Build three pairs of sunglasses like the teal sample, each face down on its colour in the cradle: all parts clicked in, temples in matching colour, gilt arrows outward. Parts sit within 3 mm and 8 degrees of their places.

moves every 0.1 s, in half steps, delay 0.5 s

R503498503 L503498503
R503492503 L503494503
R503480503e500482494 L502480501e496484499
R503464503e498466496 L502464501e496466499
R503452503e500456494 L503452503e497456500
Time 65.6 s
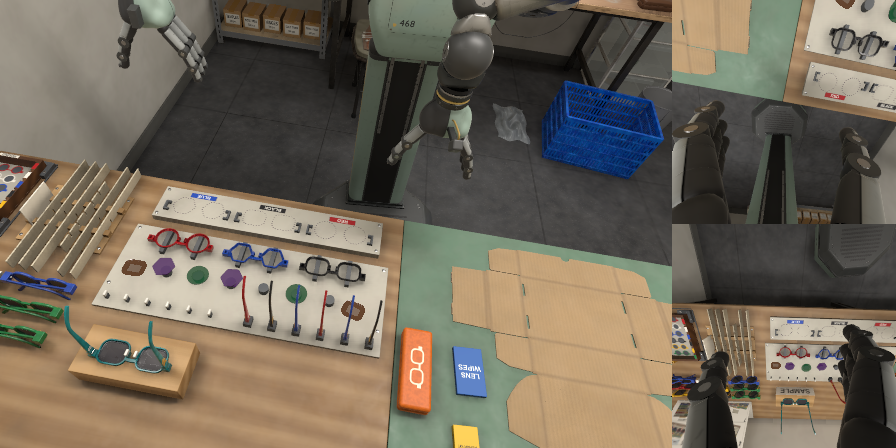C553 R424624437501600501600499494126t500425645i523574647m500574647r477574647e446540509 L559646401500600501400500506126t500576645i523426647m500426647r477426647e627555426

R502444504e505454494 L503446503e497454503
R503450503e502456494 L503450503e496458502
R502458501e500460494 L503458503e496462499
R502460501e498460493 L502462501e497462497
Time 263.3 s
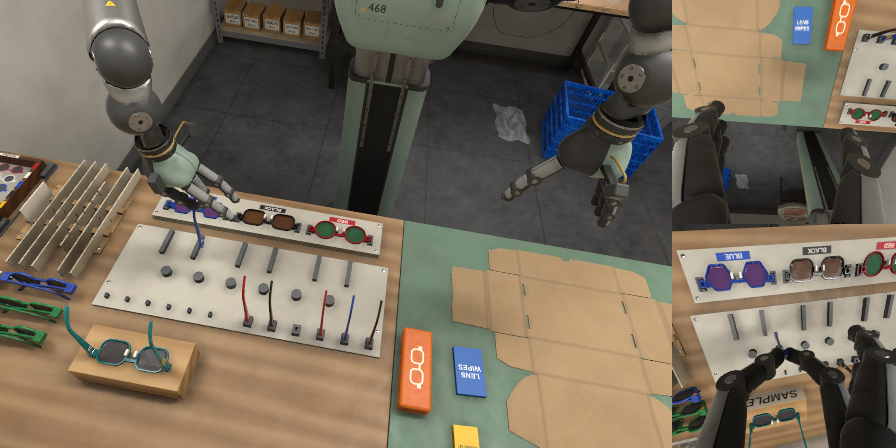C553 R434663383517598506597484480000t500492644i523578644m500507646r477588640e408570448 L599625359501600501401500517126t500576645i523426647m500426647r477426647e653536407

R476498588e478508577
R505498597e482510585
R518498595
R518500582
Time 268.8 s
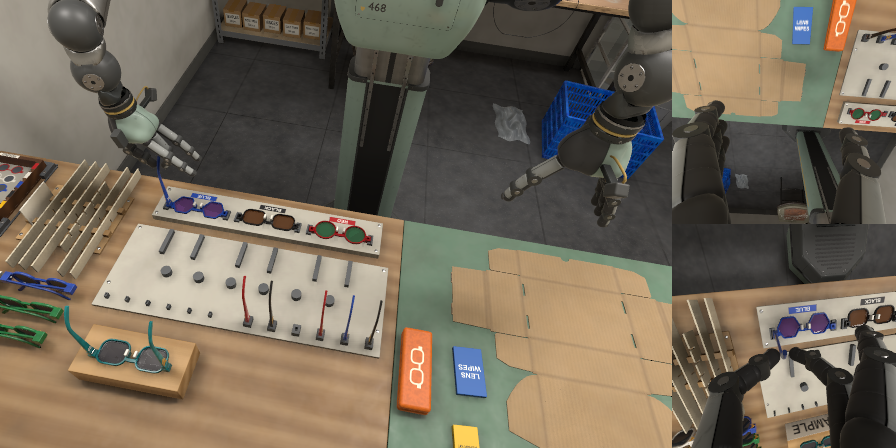C553 R415670416518598506597483481013t500484644i523589639m500515646r477593637e400578482 L599625359501600501401500517126t500576645i523426647m500426647r477426647e653535406

R522450472
R551462460499500502500
R579486447e511474433
R589496437
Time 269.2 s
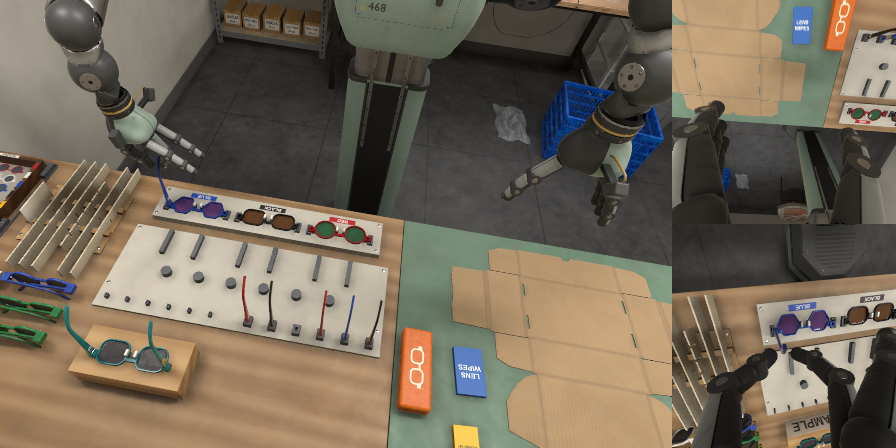C553 R415668413518598506597483481014t500483645i523601630m500515646r477602630e400576479 L599625359501600501401501517126t500576645i523426647m500426647r477426647e653535406

R588496436
R588498439
R587498440
R584498441500502500500
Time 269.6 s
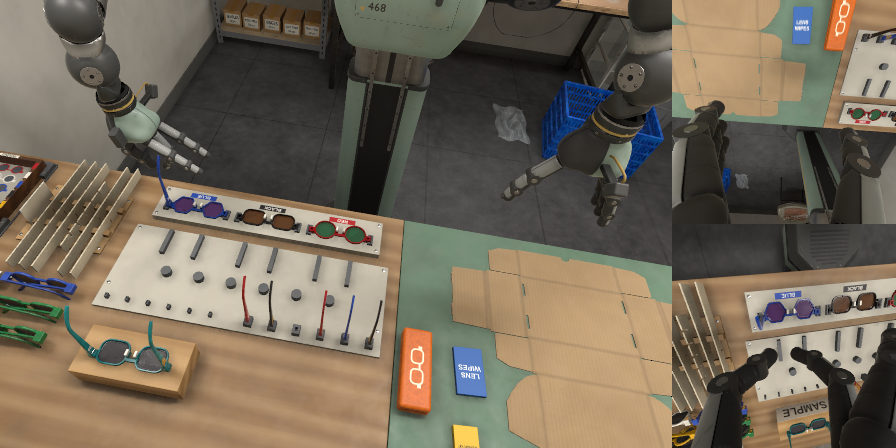C553 R425661404518598506597484481014t500483645i523602630m500515646r477603629e402572470 L599625359501600501401501517126t500576645i523426647m500426647r477426647e653535406

R587496438e545484412
R587496440e551486414
R587496438
R587498440
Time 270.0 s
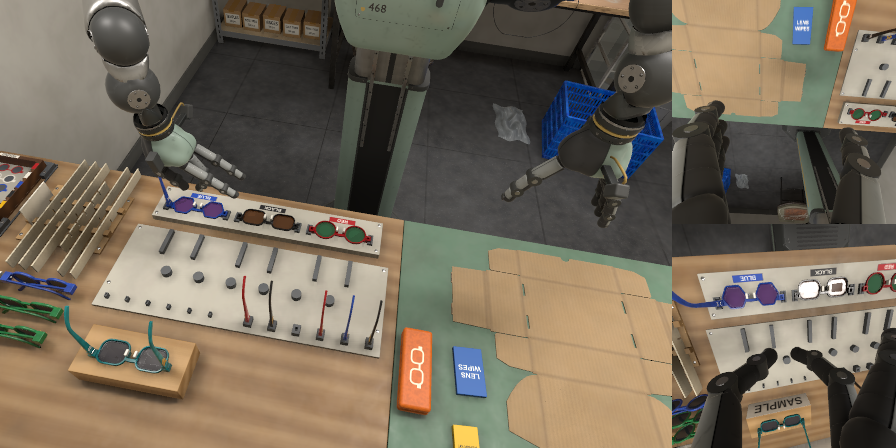C553 R444661390517598506597484481014t500483645i523602630m500515646r477603629e407569452 L599625358501600501401501517126t500576645i523426647m500426647r477426647e653535406

R587498440
R585496439
R585498439499500502500
R585496439
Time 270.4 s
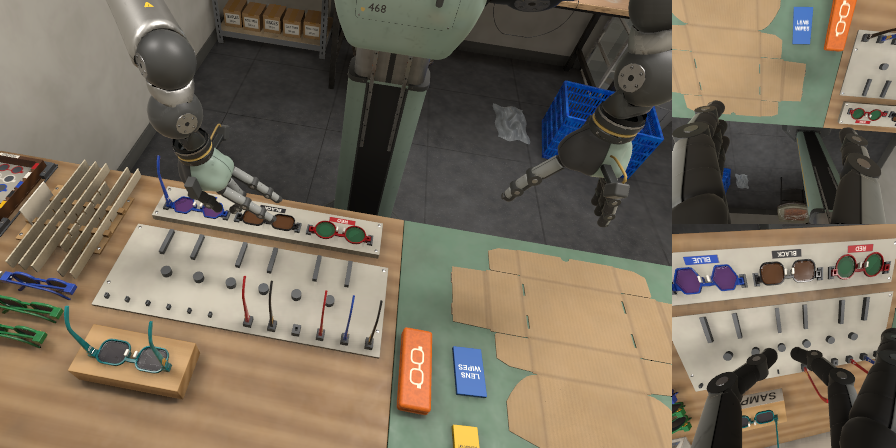C553 R463661375517598507597485480014t500483645i523602630m500515646r477603629e417567433 L599625359501600501401500517126t500576645i523426647m500426647r477426647e653535407

R588498439e591500436
R587498440e595498443
R587496438
R584496441
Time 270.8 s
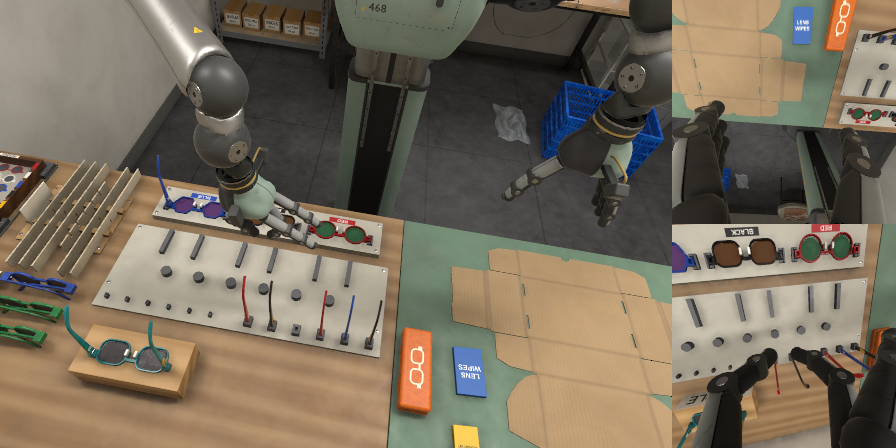C553 R485661360517598507597485480014t500483645i523602630m500515646r477603629e432567417 L599625359501600501401501517126t500576645i523426647m500426647r477426647e653535407

R581498444
R571502453500500500500
R557508462
R534520476
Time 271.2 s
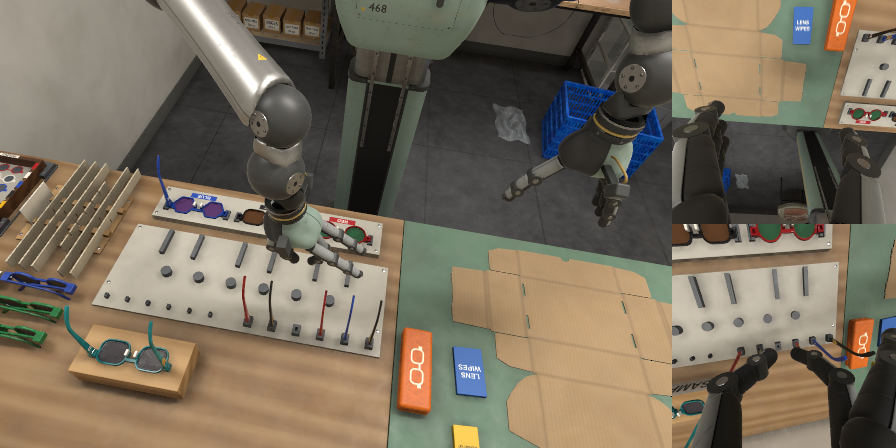C553 R502661347516598507597485480014t500483645i523602630m500515646r477603629e453567404 L600625359501600501401500517126t500576645i523426647m500426647r477426647e653535407

R515530489
R501522498
hold
hold
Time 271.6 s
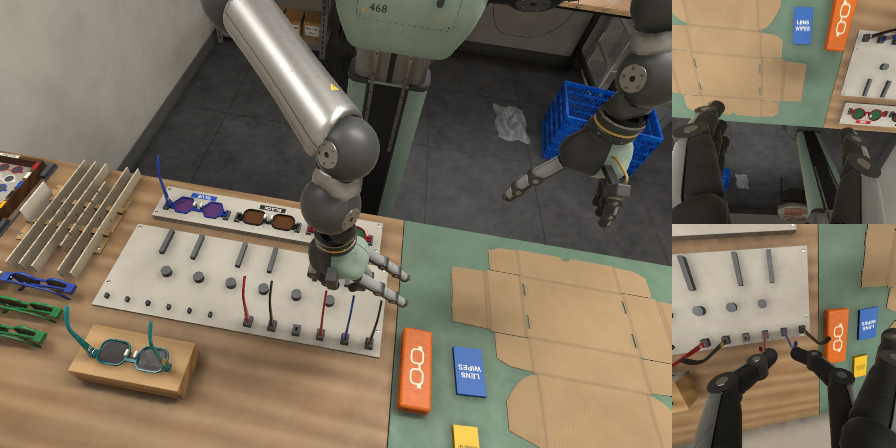C553 R519662335516598507597485480014t500483645i523602630m500515646r477603629e476570397 L600625358500600501401500517126t500576645i523426647m500426647r477426647e653535407

hold
hold
hold
hold
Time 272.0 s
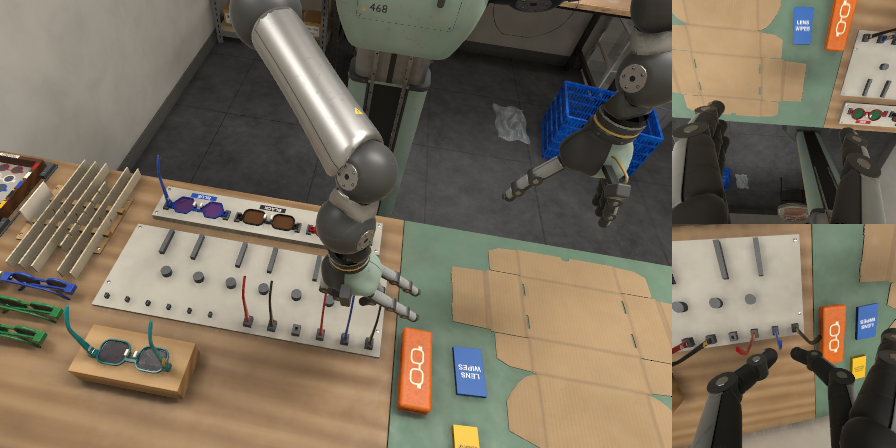C553 R520666334516598507597485481014t500483645i523602630m500515646r477603629e480574397 L599625358501600501401500517126t500576645i523426647m500426647r477426647e653535407

hold
hold
hold
R495498506
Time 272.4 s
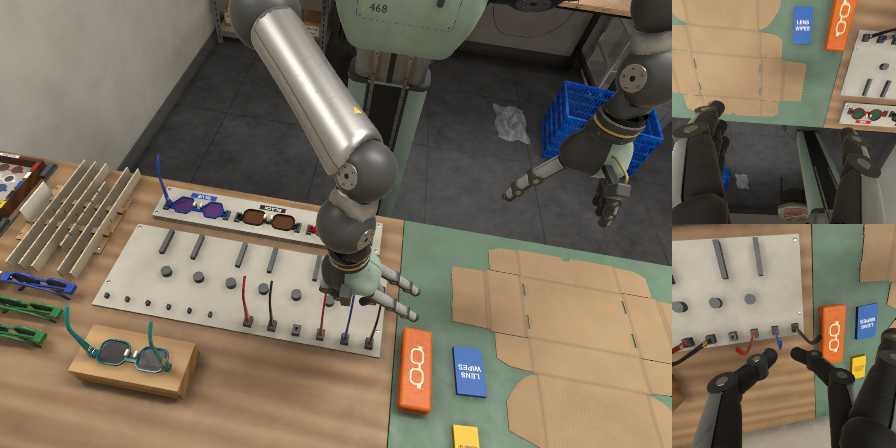C553 R520666334516598507597485481014t500483645i523602630m500515646r477603629e480574397 L600625358500600501401500517126t500576645i523426647m500426647r477426647e653535407

hold
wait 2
R499508507
R498518509498498499500
R498522506
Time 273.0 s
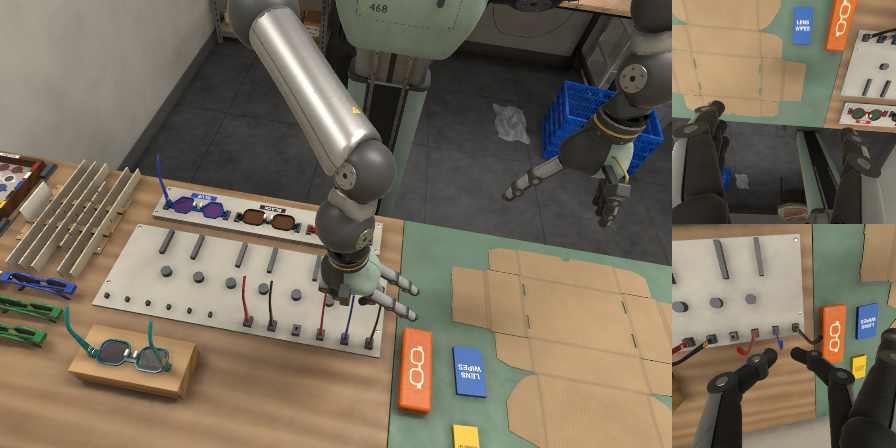C553 R520666334516598507597485480014t500483645i523602630m500515646r477603629e479574397 L600625359500600501401500517126t500576645i523426647m500426647r477426647e653535407

R496518505t500501500m500499500
R499512504t500504500m500496500
R499504504
Rt500504500m500496500
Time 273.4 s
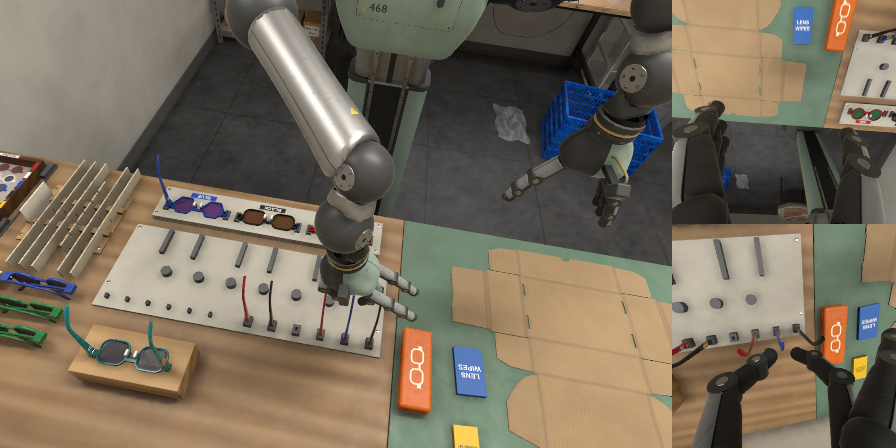C553 R520669335517598506597485481014t500483645i523602630m500515646r477603629e478575397 L600625359500600501401500517126t500576645i523426647m500426647r477426647e653535407

Rt500504500m500496500
Rt500504500m500496500
Rt500504500m500496500
Rt500504500m500495500
